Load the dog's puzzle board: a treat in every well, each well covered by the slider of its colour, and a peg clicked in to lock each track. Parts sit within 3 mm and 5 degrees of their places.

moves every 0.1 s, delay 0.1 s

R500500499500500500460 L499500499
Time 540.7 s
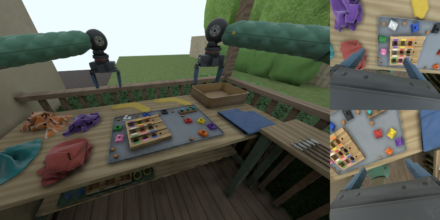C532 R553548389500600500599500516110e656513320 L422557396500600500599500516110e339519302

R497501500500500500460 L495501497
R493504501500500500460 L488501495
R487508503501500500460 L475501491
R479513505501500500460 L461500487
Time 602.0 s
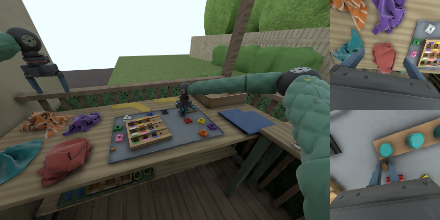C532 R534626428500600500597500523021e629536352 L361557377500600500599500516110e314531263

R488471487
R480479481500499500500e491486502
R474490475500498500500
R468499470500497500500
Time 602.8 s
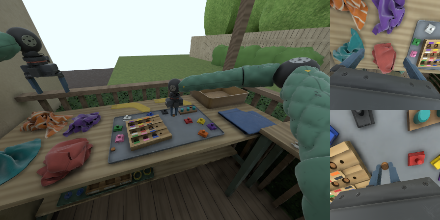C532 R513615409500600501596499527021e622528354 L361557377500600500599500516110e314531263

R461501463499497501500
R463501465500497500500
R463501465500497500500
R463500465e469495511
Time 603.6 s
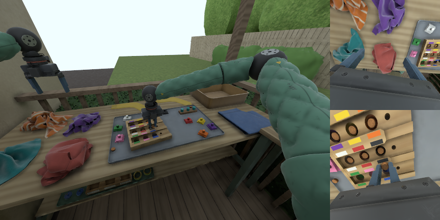C532 R478615378500600500594500535021e598522363 L362557377500600500599500516110e314531263

R465501467500498500500e463497508
R471503472500498501500
R477504479500498501500
R486506486
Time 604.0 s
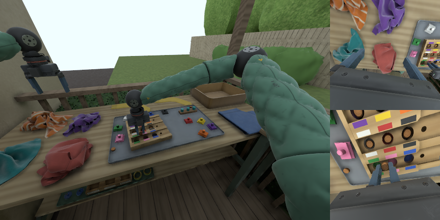C532 R463615364500600500593499538021e583520366 L362557377500600500599500516110e315531264

R492507491
R497505496
R500502498
hold
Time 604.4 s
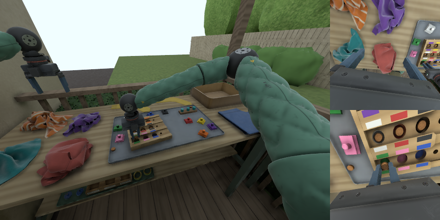C532 R459617360500600500592500539021e577522368 L362557377500600500599500516110e315531264

R501500499500499500500
hold
R501501499500500500500
hold
hold
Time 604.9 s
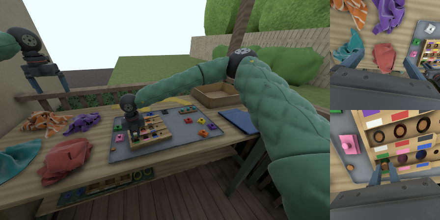C532 R458618360500600500592500539021e577522368 L362557377500600500599500516110e315531264

R501506500
R502513500
R502514499
R501511499
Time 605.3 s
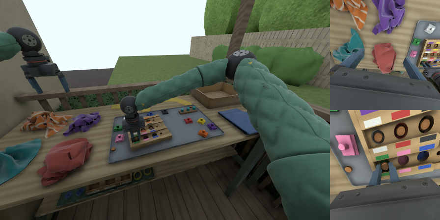C532 R459621360500600500592500539021e577523368 L362557377500600500599500516110e315531264

R501507499e496502501
R501503499
hold
R501501499500500500505
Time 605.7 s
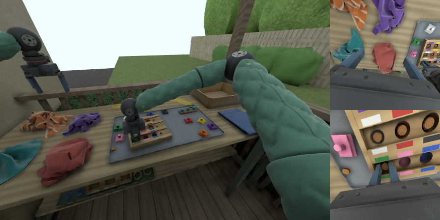C532 R459623360500600500592500539021e576524368 L362557377500600500599500516110e315531264

hold
R501500500
hold
hold
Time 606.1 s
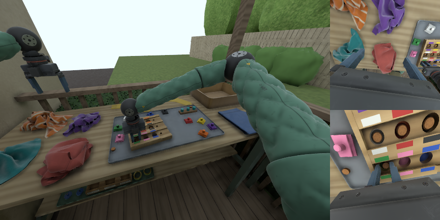C532 R459623360500600500592500539026e576524368 L362557377500600500599500516110e315531264

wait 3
R502499499
R502498499500500500474
R502499500
hold
hold
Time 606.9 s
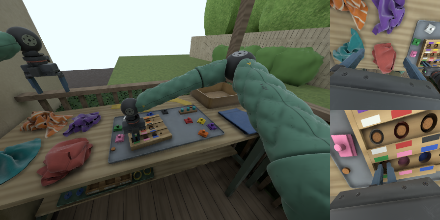C532 R459623360500600500592500539012e577524368 L362557377500600500599500516110e315531264

R501501499
R501503499
R501505499
R501504499
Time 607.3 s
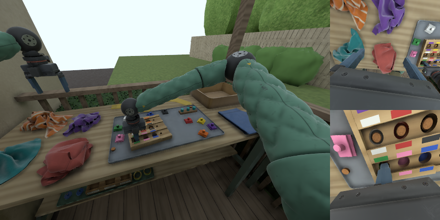C532 R459623360500600500592500539000e577524368 L362557377500600500599500516110e315531264

R500502499
R499501499
R498501498
hold
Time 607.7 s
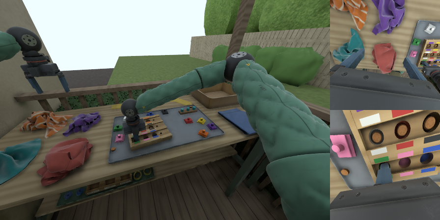C532 R459624360500600500592500539000e576525369 L362557377500600500599500516110e315531264

R500500499
R501497500
R501494499500500501534
R501495499
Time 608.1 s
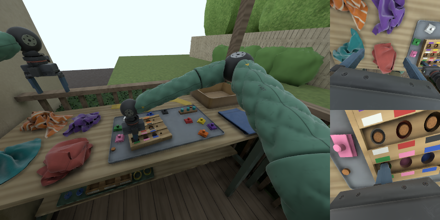C532 R458624360500600500592500539000e576525369 L362557377500600500599500516110e315531264

hold
hold
hold
hold
